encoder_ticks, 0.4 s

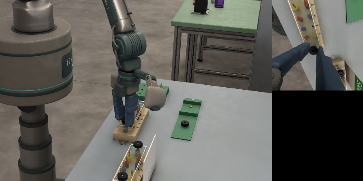R joints 44 52 93 1 33 84, 457 -416 68, 1 0 -100, 77 -64 1, 25. Torso joints 313. Camera 601 -1638 752, -9 90 -43, 99 11 3
2553,2644,3110,2057,2429,3008,25,313

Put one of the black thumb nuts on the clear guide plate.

2563,2642,3122,2050,2419,3585,20,313
